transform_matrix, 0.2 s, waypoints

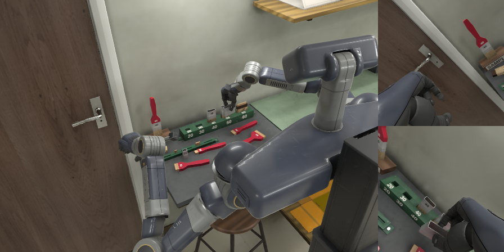R 642 -96 143, 0 0 -100, 98 19 0, 4, tips 15 33 124, 16 59 126, 7 45 63, -10 43 56, -22 42 50. L 508 381 181, 33 14 -93, -93 -11 -35, 16, tips 15 -25 124, 15 -69 125, 7 -43 74, -10 -40 66, -21 -39 59. Base. Camera -401 527 959, 74 -30 -60, -42 -90 -7
right matrix: -0.188 0.982 0.000 0.642 0.982 0.188 0.000 -0.096 0.000 0.000 -1.000 0.143; gripper: 0.004; thumb: 0.015 0.033 0.124; index: 0.016 0.059 0.126; middle: 0.007 0.045 0.063; ring: -0.010 0.043 0.056; little: -0.022 0.042 0.050
left matrix: 0.147 -0.932 0.331 0.508 -0.984 -0.106 0.140 0.381 -0.096 -0.346 -0.933 0.181; gripper: 0.016; thumb: 0.015 -0.025 0.124; index: 0.015 -0.069 0.125; middle: 0.007 -0.043 0.074; ring: -0.010 -0.040 0.066; little: -0.021 -0.039 0.059
base: 0.000 0.000 0.000

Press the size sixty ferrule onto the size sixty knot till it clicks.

right matrix: -0.050 0.999 0.005 0.693 0.999 0.050 -0.007 -0.176 -0.008 0.005 -1.000 0.143; gripper: 0.000; thumb: 0.016 0.041 0.122; index: 0.017 0.050 0.123; middle: 0.007 0.044 0.063; ring: -0.010 0.042 0.057; little: -0.021 0.040 0.051
left matrix: 0.149 -0.933 0.327 0.508 -0.985 -0.112 0.131 0.380 -0.086 -0.341 -0.936 0.181; gripper: 0.015; index: 0.015 -0.068 0.125
